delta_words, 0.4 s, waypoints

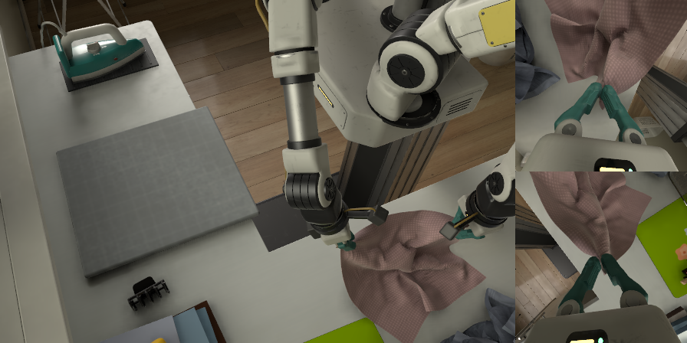R 173 803 399, 45 89 -2, 3 -4 -100, 2. L 390 803 424, -8 99 11, -27 -13 95, 0. Camera 956, 1 82 57, 100 -1 0

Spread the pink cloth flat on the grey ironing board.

R left 63 up 65 near 11 tipnear 1 cw 10 tipleft 6 open 4 L left 49 up 66 near 51 tipaway 1 cw 12 tipleft 1
